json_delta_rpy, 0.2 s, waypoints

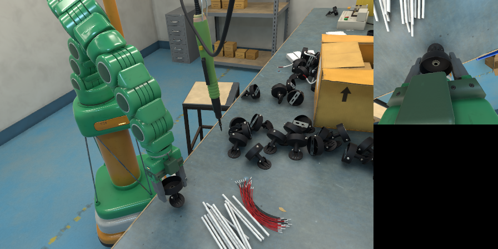R 690 211 59, 13 7 -99, 48 -88 0, 65. Camera 1276 186 663, -82 13 -56, 24 96 -12

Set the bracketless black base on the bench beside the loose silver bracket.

{"arm": {"position": {"x": -0.9, "y": -1.0, "z": -9.5}, "rotation": {"roll": -0.1, "pitch": 0.0, "yaw": 0.0}, "grip": 0.59}}
